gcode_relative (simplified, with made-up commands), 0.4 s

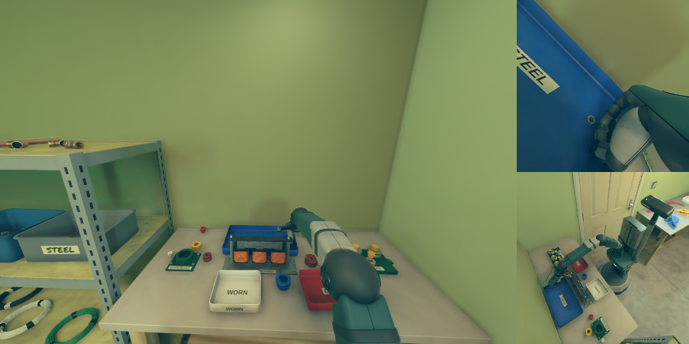R 773 53 865, 2 0 -100, 100 5 2, 1, tips 18 35 106, 18 57 108, 7 45 63. Camera 34 177 1424, 96 4 -26, 4 -100 0

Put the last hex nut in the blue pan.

G91 G1 X0.4 Y0.0 Z-1.8 A0.0 B0.0 C0.0 S0.0
M100 (thumb) 0.0 -3.0 2.5
M100 (index) -0.7 3.5 2.5
